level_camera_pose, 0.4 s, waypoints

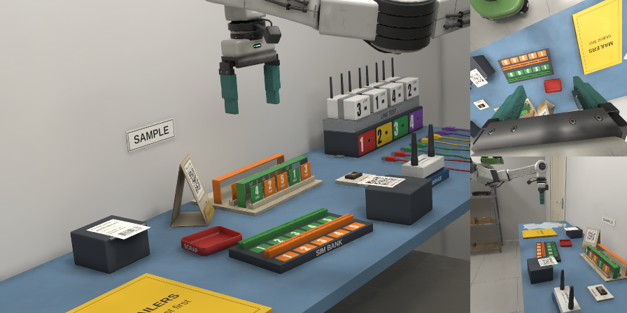R 11 274 1459, 0 100 0, -76 0 -65, 94. Base. Camera 607, -2 25 97, 100 8 0
R503568615500600500424500435094 B500500500

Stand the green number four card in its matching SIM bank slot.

B559464500
